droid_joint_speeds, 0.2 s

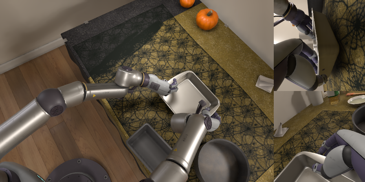R joints 3 70 39 107 -38 -38, 825 -298 49, 74 18 -65, 10 -98 -16, 3, tips 17 41 137, 24 66 138, 5 55 135, -12 57 134. L joints -11 80 53 -84 -26 -14, 813 -77 56, 81 -16 -56, 9 98 -16, 11, tips 18 -36 136, 24 -64 138, 5 -64 138, -12 -58 134. Camera 398 -170 861, 32 22 -92, 64 -77 4

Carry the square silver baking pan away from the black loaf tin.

[-0.05, -0.17, 0.16, -0.14, 0.00, 0.15, 1.00, 0.000, 0.000, 0.000, 0.000, 0.000, 0.000, 0.000, 0.000, 0.000, 0.000, 0.000, 0.000, -0.06, -0.15, 0.16, 0.24, 0.01, -0.24, 1.00, 0.000, 0.000, 0.000, 0.000, 0.000, 0.000, 0.000, 0.000, 0.000, 0.000, 0.000, 0.000]
